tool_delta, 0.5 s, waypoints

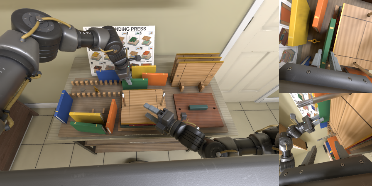R 36 554 266, -74 23 63, 13 97 -20, 59. L -54 605 478, 24 97 0, 0 0 -100, 26. Base. Camera 719, 0 84 55, 100 0 0

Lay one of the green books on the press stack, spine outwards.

R568392507467472488551 L500499500500500500480 B500500500
